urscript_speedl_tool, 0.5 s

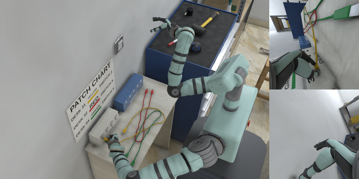R 87 947 1270, -96 21 17, 17 -3 99, 81, tips 13 -10 103, 18 89 104, 3 90 105. L -175 1456 875, -68 64 35, -46 0 -89, 3, tips 13 -29 104, 13 -51 105, 5 -38 53. Camera 2310, -1 76 65, 100 1 0

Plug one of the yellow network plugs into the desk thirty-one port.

speedl(in_tool([0.000, 0.000, 0.000, 0.00, 0.00, 0.00]), a=5) # right
rq_move(0) # right
set_thumb([0.000, 0.000, 0.000]) # right
set_index([0.000, 0.000, 0.000]) # right
set_middle([0.000, 0.000, 0.000]) # right
speedl(in_tool([-0.004, 0.000, 0.010, 0.00, 0.00, 0.00]), a=5) # left
rq_move(255) # left
set_thumb([0.000, 0.000, 0.000]) # left
set_index([0.000, 0.000, 0.000]) # left
set_middle([0.000, 0.000, 0.000]) # left
